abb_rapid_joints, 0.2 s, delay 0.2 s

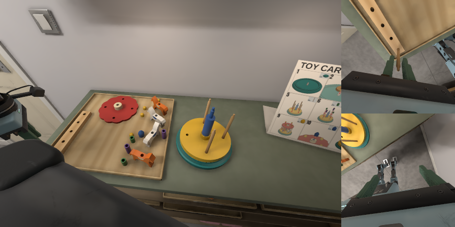R joints 143 55 -68 124 -48 115 -99, 300 -246 364, 0 0 -100, 0 -100 0, 110. L joints 112 117 -85 130 93 -92 -16, 238 521 123, 0 0 -100, -49 -87 0, 22. Torso joints 429. Base. Head 23 46. Camera 176 31 490, 64 27 -72, 39 -92 0
T_ROB_R: MoveAbsJ [142.9,55.4,-68.4,123.8,-47.7,114.9,-98.5], vmax, fine, tool0;
T_ROB_R: g_MoveTo 110.0;
T_ROB_L: MoveAbsJ [111.6,117.0,-84.6,130.4,92.7,-91.8,-15.6], vmax, fine, tool0;
T_ROB_L: g_MoveTo 21.9;
Set_torso [429.1];
Set_base [0.0,0.0,0.0];
Set_head [22.9,45.9];

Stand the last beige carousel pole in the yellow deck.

T_ROB_L: MoveAbsJ [111.5,116.9,-84.7,130.5,92.5,-91.6,-15.5], vmax, fine, tool0;
T_ROB_L: g_MoveTo 0.0;
